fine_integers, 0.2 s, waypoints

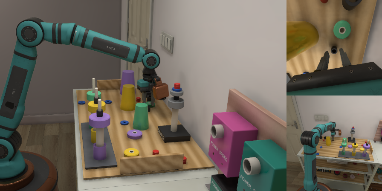R 724 276 871, 0 0 -100, 74 67 0, 34. Base. Camera 1163 -1150 1436, -29 90 -33, 95 32 4
72393,27623,87078,-12771,-28687,50,3389,0,0,0

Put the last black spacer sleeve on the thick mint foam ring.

72393,27623,84678,-12806,-28733,25,3389,-12,18,-1
